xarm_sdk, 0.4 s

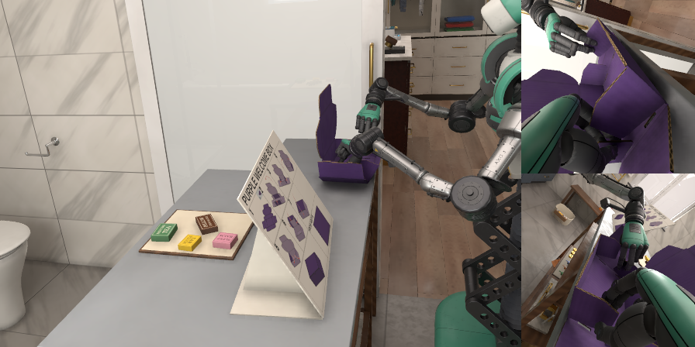R 492 -160 64, 15 26 -95, 2 96 26, 14, tips 16 31 124, 24 60 125, 6 60 125, -10 40 66, -22 39 60. L 552 65 41, 60 -12 -79, 1 99 -13, 0, tips 13 -38 123, 23 -49 125, 2 -51 124, -10 -43 56, -22 -41 51. Base. Camera 299 1531 645, 32 -87 -38, -95 -31 -8
right.set_servo_cartesian([491.5, -159.5, 63.9, 164.5, 8.1, 176.8])
right.set_gripper_position(124)
right.move_thumb(15.5, 31.1, 124.1)
right.move_index(24.0, 60.2, 125.5)
right.move_middle(6.3, 60.1, 125.3)
right.move_ring(-9.8, 40.2, 66.0)
right.move_little(-21.7, 38.9, 59.5)
left.set_servo_cartesian([552.0, 65.4, 41.1, -170.4, 36.4, -175.1])
left.set_gripper_position(0)
left.move_thumb(12.5, -37.9, 123.2)
left.move_index(23.4, -48.7, 124.9)
left.move_middle(2.4, -50.5, 124.0)
left.move_ring(-9.9, -42.8, 55.7)
left.move_little(-21.8, -41.5, 50.8)
base.move(0.0, 0.0, 0.0)

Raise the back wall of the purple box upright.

right.set_servo_cartesian([493.2, -159.7, 57.3, 164.5, 8.0, 176.8])
right.set_gripper_position(13)
right.move_thumb(15.2, 36.8, 124.1)
right.move_index(24.0, 51.8, 125.5)
right.move_middle(6.3, 52.2, 125.4)
right.move_ring(-9.9, 40.1, 65.2)
right.move_little(-21.5, 38.9, 59.6)
left.set_servo_cartesian([554.0, 66.3, 33.6, -170.7, 35.5, -175.2])
left.move_thumb(24.6, -67.1, 109.2)
left.move_index(17.4, -29.4, 114.3)
left.move_middle(4.9, -38.1, 117.2)
left.move_ring(-10.0, -43.0, 55.6)
left.move_little(-21.2, -40.7, 51.5)
base.move(-0.1, 0.0, 0.0)
